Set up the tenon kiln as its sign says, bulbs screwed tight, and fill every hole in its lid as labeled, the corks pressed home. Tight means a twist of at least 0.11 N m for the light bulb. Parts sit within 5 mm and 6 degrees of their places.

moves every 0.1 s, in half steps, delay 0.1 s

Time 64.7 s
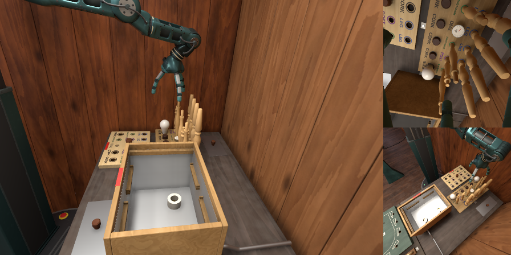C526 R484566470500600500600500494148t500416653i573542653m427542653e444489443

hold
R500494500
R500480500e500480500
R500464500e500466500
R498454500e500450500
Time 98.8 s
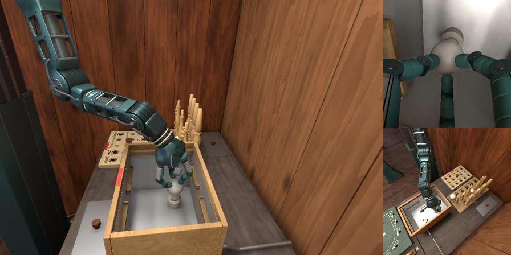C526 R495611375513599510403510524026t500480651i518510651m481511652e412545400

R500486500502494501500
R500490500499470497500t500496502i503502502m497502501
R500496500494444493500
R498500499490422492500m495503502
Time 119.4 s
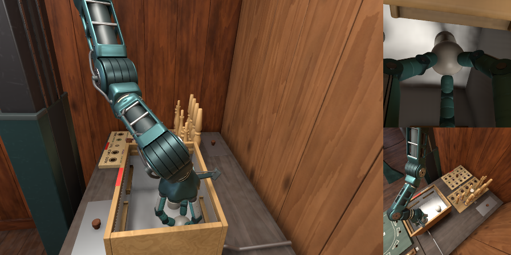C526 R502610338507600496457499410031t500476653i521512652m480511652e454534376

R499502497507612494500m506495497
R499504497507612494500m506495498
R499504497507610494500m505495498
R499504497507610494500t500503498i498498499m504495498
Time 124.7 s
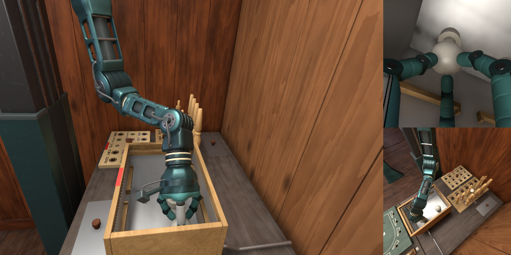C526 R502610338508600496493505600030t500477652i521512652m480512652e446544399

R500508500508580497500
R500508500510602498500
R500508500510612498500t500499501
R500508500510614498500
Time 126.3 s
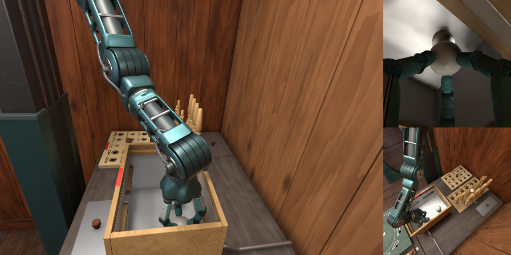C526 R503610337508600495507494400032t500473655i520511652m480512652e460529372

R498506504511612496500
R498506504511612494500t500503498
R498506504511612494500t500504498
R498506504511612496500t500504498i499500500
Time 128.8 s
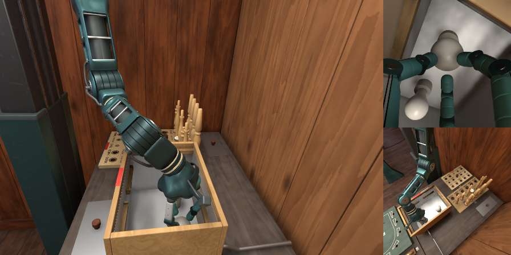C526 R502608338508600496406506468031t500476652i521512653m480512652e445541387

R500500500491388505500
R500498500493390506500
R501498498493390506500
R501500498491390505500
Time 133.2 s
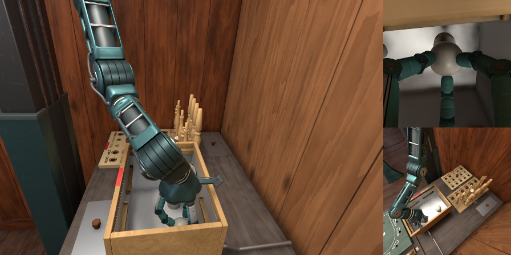C526 R502611337507600495439501421032t500474653i519511652m480512652e450537380

R499506502511612496500t500504499i500500501
R499506502511612496500t500504498m501499501
R498506504509610495500t500504498
R498508504509604495500
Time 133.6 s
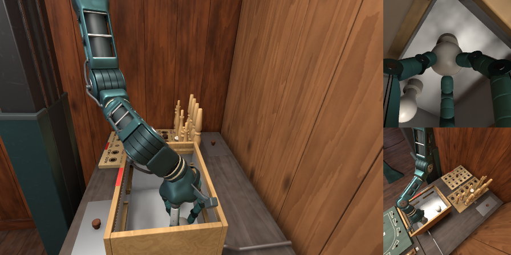C526 R502611337507600496401507491031t500476652i519511652m478512653e443543392

R498508504507594494500m502499500
R498508504506580496500t500502500i501501501
R501508503505560498500i502501501m503498500
R501508503503532499500t500501500m503498499
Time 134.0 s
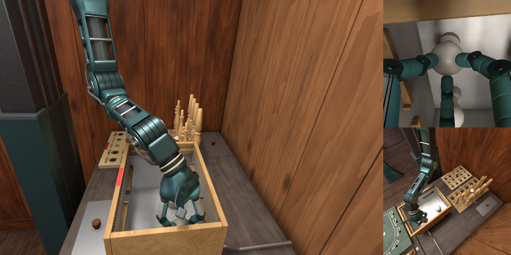C526 R502611337508600496416509553029t500478652i519511652m478513653e440545399

Ri502501501
Rt500499500i502501501
Ri503501500m504498498
R499504502i503502501
R498492504
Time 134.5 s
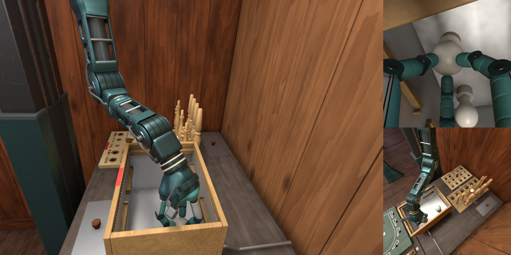C526 R502611338508600495420509560030t500478652i520512652m479512653e440545399

R499484502502494501500t500499501
R499488502499470502500i499500500m501499500
R497496501497444503500t500499500m499501500
R497500501495422502500m498501501
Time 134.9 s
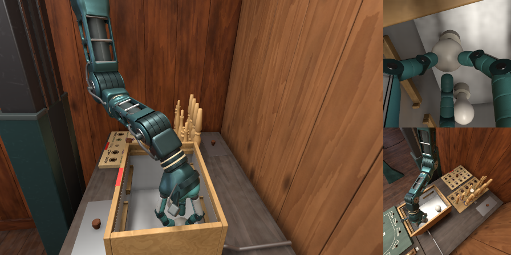C526 R502609338507600496412508547030t500477653i522513653m482511652e440545398

R501500498494406504500
R502500496492396503500
R501500498492390503500
R501498498491388505500
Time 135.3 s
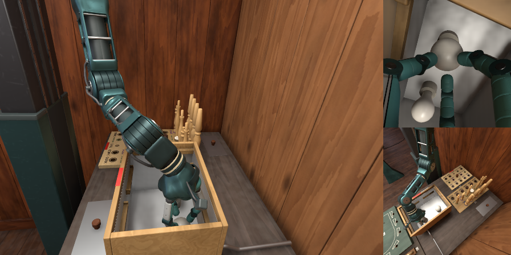C526 R502609338508600496403507478031t500476652i521512653m480511653e444542389

R501498498491388505500
R500500500491390505500
R500500500491390505500
R502500501493390506500
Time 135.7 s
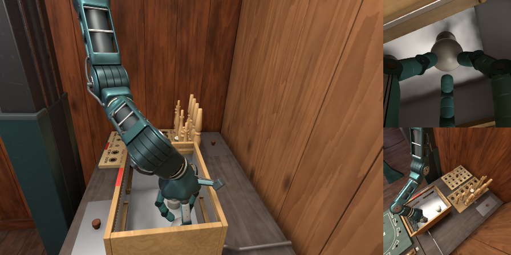C526 R502609338508600495451500413031t500476652i521512653m480511653e453534377

R502500501493388506500
R502498501491390505500
R500498500491390505500
R500500500491390505500
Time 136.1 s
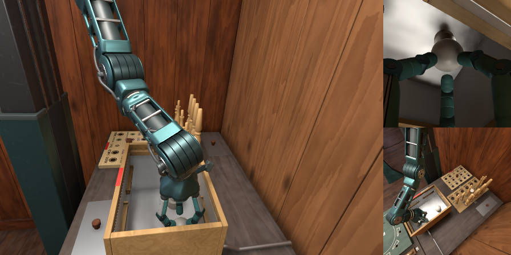C526 R502609338508600495531493405031t500476652i521512653m480511653e464526371

R502500501491390505500
R502500501491390505500
R502498501491388505500
R499500502491390505500
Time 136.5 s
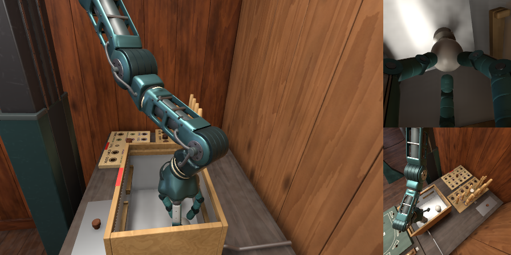C526 R502609338508600496591491460031t500476652i521512653m480511653e468527376

R499500502491390505500
R499500502489390504500
R499500502489390504500
R499500502491390505500
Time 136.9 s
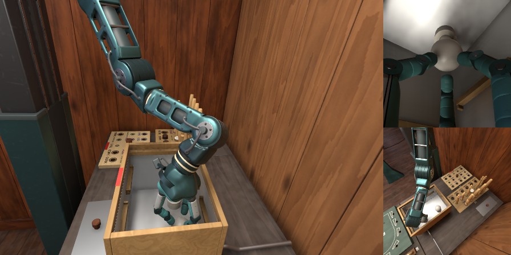C526 R502609338508600496591494541031t500476652i521512653m480511653e461536388

R500500500491390505500
R498502499489392504500
R497502501489394504500
R497504501492410503500
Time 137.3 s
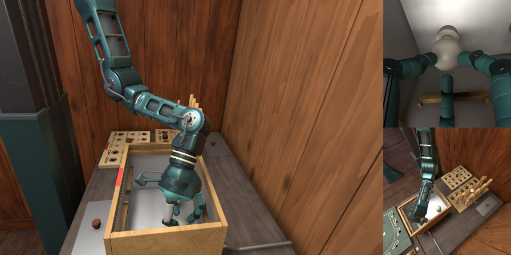C526 R502609338508600496531501595031t500476652i521512653m480511653e449543397

R500508500495434502500
R503514499497464501500
R501516498498492499500
R500512500501524498500
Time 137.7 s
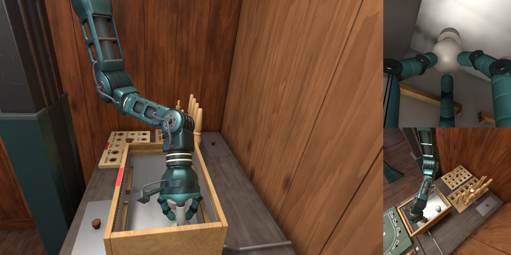C526 R502611338507600496490505599031t500476652i521512653m480511653e446544399

R499506502505552498500i499499499
R499506502508582497500
R500506500508602497500
R500506500510612498500
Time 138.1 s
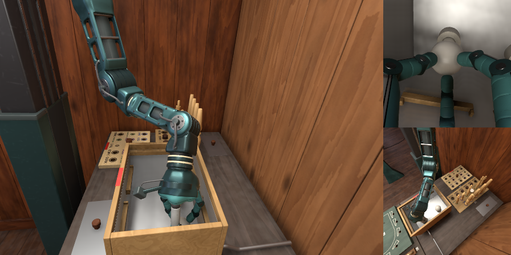C526 R502611338509600496534501594031t500476652i521512652m480512652e453541394

R500504500510614498500
R500506500510612498500t500500501i498499500m499500500
R500506500511612496500
R499506502511614496500
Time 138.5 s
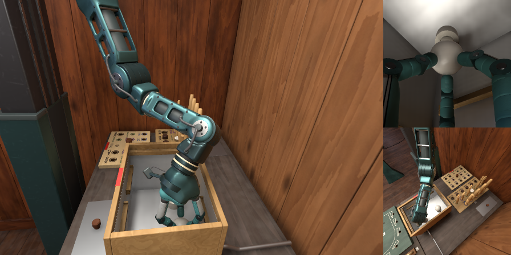C526 R502611338508600495592494538032t500477652i522513653m479512653e465533384

R500508500512614497500i497498499
R500510500512612497500
R500510500511612496500t500500501
R500510500511614496500i496498499
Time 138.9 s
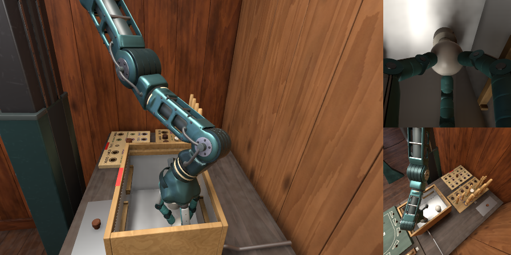C526 R502612338508600495590491457032t500476652i522513653m479512652e471521371

R500510500511614496500t500501501m501500500
R498512499511612496500
R498514499509612495500i496498498
R497514501509612495500t500503500m501500501
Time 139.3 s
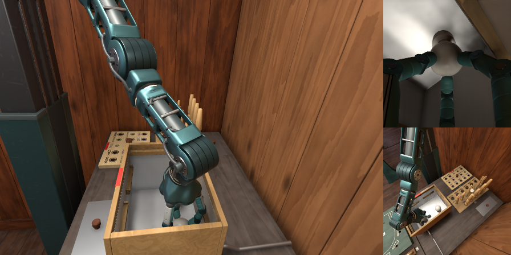C526 R503612338507600496529494404033t500475653i521512653m479512651e465523368

R497514501510614493500i496497498
R499516502510614493500t500504499
R497514501511614496500
R497514501511612496500m502499501
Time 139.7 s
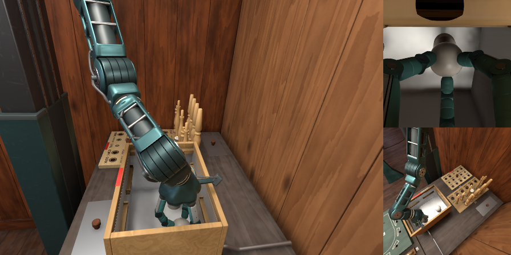C526 R503612338508600495448500415033t500475654i521512652m478513652e452535378

R499514502509612495500t500505498
R497514501509612495500i496497499m503498501
R497512503509612495500
R498512504509606495500t500506498
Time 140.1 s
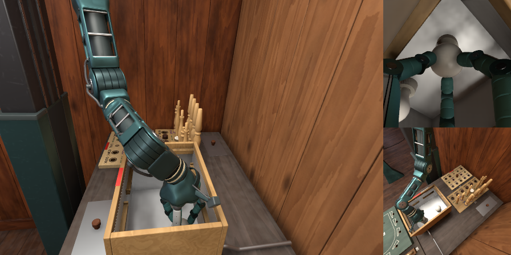C526 R502613337507600496402506481034t500474653i520512652m477513653e444543391

R498512504509602495500m505497499
R499512502506588496500t500507497
R500510504506574496500i495497499m507496498
R500510504503548497500t500508497m508495497
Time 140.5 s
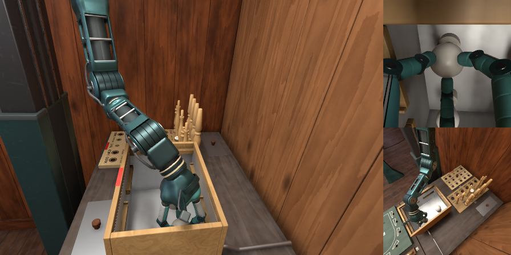C526 R502613337508600496413509548036t500475653i521512653m475514655e441545398

R500508504503520499500m509495497
Rm510494496
Ri493496498m510494496
Rm511494496
R499496502t500508497m512493495
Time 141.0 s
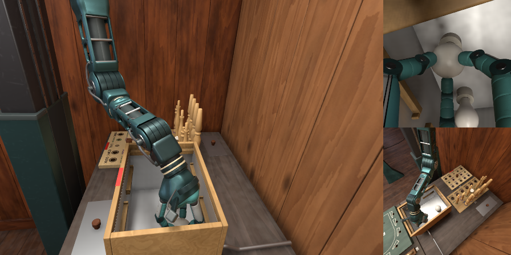C526 R502613337508600495420509559035t500475653i522513653m476514654e440545399

R498480504i492495498
R498458510502500501500i492495497m512493494
R497440521500492500500t500501500i496497498m507496496
R498428543500480500500t500494502i505503500m495503501
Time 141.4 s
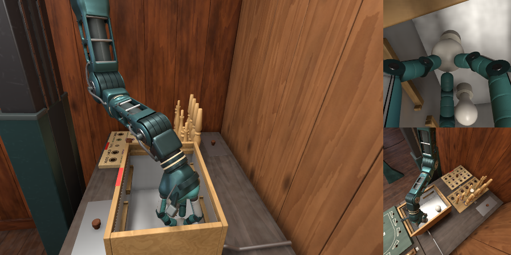C526 R502606339508600496420509559016t500483650i515509651m487507649e439546401

R499420567499470502500t500492502i507504501m491505503
R505418583499460502500m491505504
R511420593498454504500t500497501i503502501
R525434596500452504500
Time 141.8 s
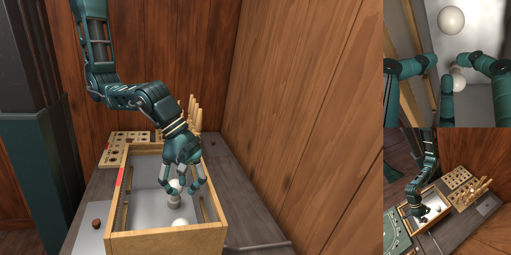C526 R503589354508600496408509537032t500475652i521512652m480512652e434547407

R540450598500450504500
R553468602502448505500
R565484605502446505500
R567502606502446505500
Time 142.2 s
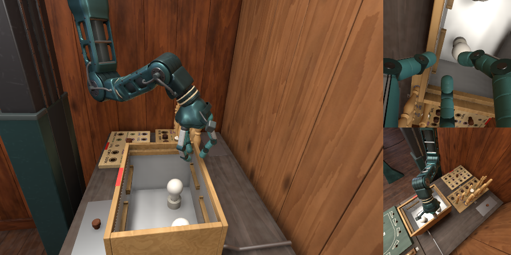C526 R511579375506600498400506500034t500475653i522513652m478512653e438546408

R564516607502444505500
R553536607500442504500
R538554607501440503500
R526568604501438503500
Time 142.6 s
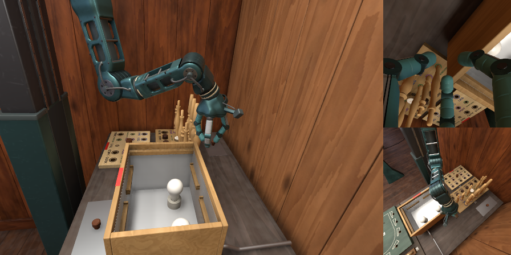C526 R524585398502600499409501459034t500474653i522513652m478512653e445545409

R517576599501436503500
R512574591502442501500
R511564579502450501500
R506548560502462501500
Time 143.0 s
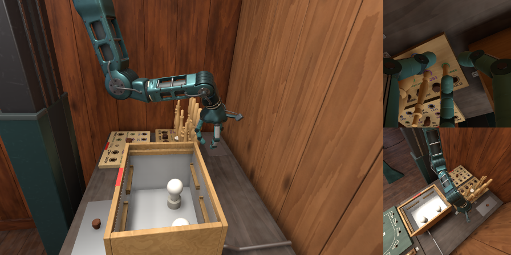C526 R527600419500600499435500424034t500474653i522513652m478512653e450544412

R504532541502474501500
R501518522503486499500
hold
R500502500500498500500
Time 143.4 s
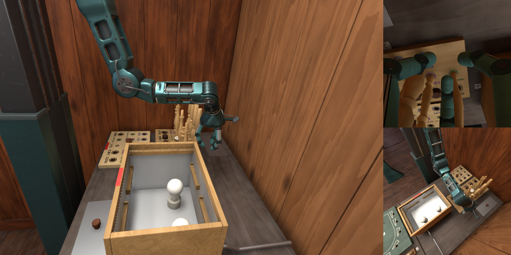C526 R528606426500600500449500414034t500474653i522513652m478512653e453544413

hold
R500500500
B506500500
B520500501
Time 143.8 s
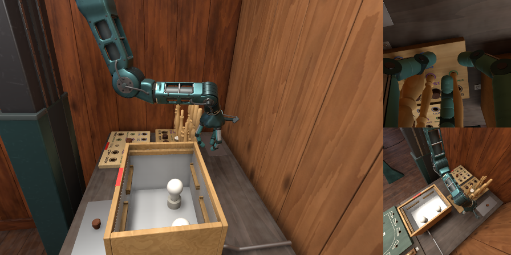C526 R528606426500600500450500414034t500475653i522513652m478512653e454544413

B534500502
B538500502
B532500501
B517500501
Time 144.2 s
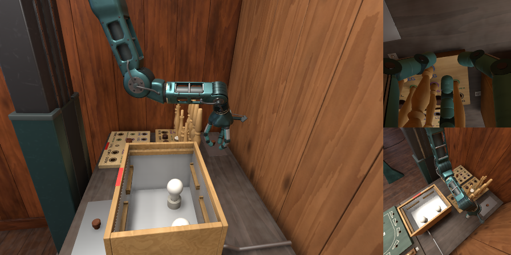C526 R542606429500600500450500413034t500474653i522513652m478512653e468544416

hold
hold
hold
hold
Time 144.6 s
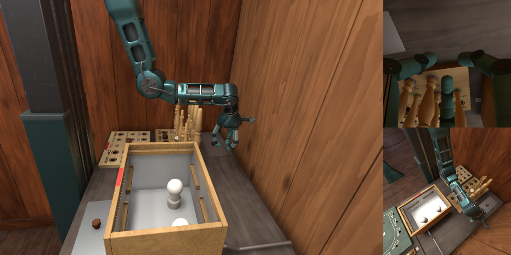C526 R543605430500600500450500413034t500475653i522513652m478512653e469543416

hold
hold
hold
hold
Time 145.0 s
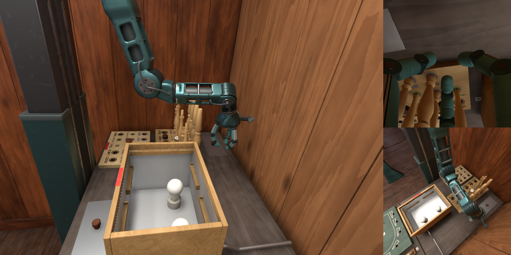C526 R544606430500600500450499413034t500474653i522513652m478512653e469544416

hold
R496500514498496499500
R501506531498492499500
R501510551496488498500
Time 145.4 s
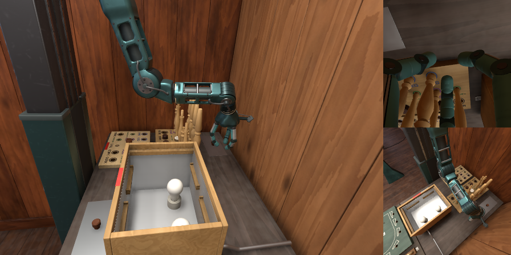C526 R543606432501600499452499412034t500475653i522513652m478512653e469544417

R498512567495482498500
R492512586494476495500
R490514601494474495500
R491516608491472496500
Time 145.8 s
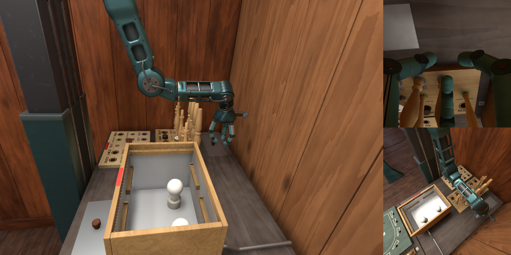C526 R542609448503600495465496406034t500475653i522513652m478512653e470543423

R493518609490470498500
R496518608492472499500
R495516603493474497500
R497512589494478499500
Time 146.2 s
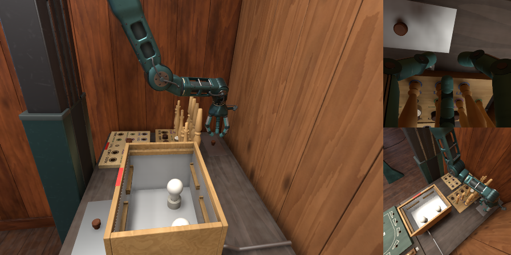C526 R541613471507599488486489402034t500475653i522513652m478512653e477538434

R500510572496482500500
R503506552497486501500
R502504534497492501500
R502502516
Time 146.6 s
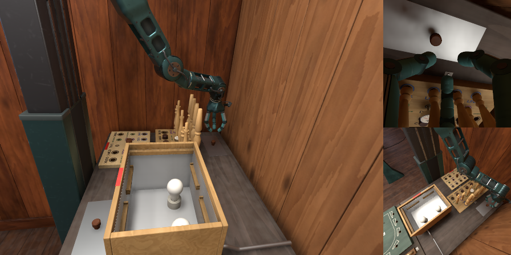C526 R541615485508598485498485401034t500475653i522513652m478512653e484532443

hold
hold
hold
R501504498
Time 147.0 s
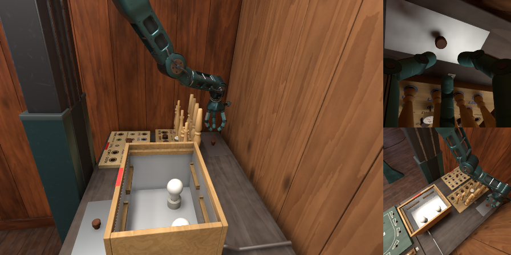C526 R541615486509598485498485401034t500475653i522513652m478512653e484532444

R501518498e500518500
R502534501e500536500
R500546500e500544500
R502544501e500542500
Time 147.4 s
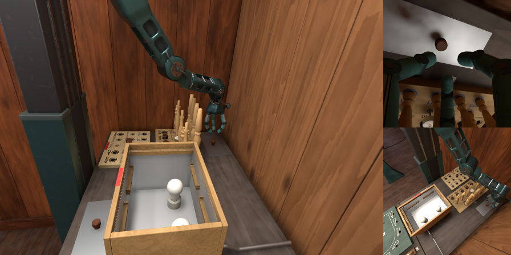C526 R541620486508598485498485401034t500475653i522513652m478512653e485538444

R500536500e496544498
R500520500e496530498
hold
hold
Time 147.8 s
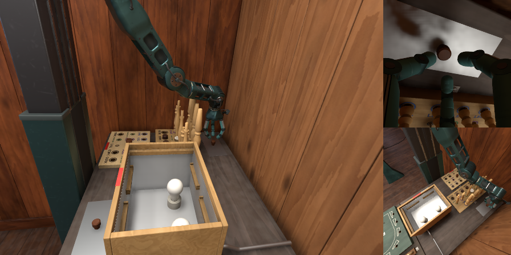C526 R541627486509598485498485401034t500475653i522513652m478512653e484544444

hold
hold
hold
R502502501500506500500
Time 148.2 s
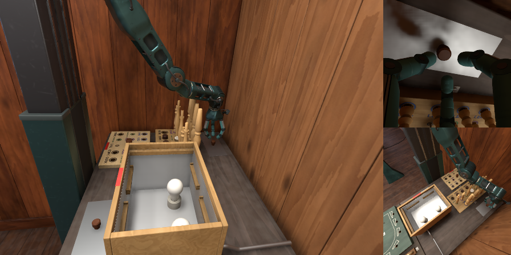C526 R541627486508598485498485401034t500475653i522513652m478512653e485544444

R501504503500512500500
R501506503500520500500
R504510502500526500500
R504516500500526500500
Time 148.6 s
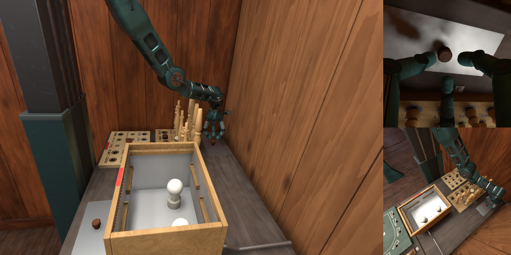C526 R542628487506598484484485402034t500475653i522513652m478512653e485543445

R503520499500522500500t500503500i498499500m503498500
R501528498500514500500t500505500i496498500m505497500
R500530500t500505500
R500522500t500505500i496498500m505497500
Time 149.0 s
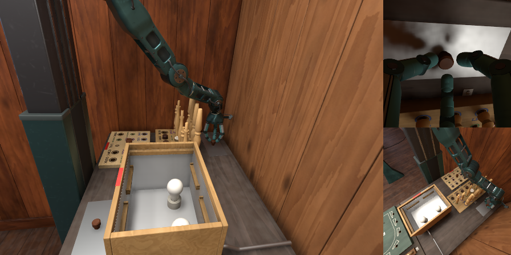C526 R542634486504598483474485405026t500479653i519511652m482510653e489539448

R500512500501500498500t500505500i496498500m505497500
Rt500501500i496498500m505497500
Rt500503499i497498499m504497498
Rt500509496i489494494m512493493
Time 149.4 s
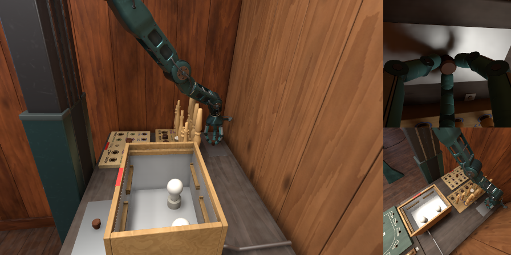C526 R542635486505598483474485405021t500481653i517510653m485509654e490538448

Rt500515492i482490489m518489488
R500502500t500517492i480488488m520488487
Rt500511495i486492493m514492492
R500492500
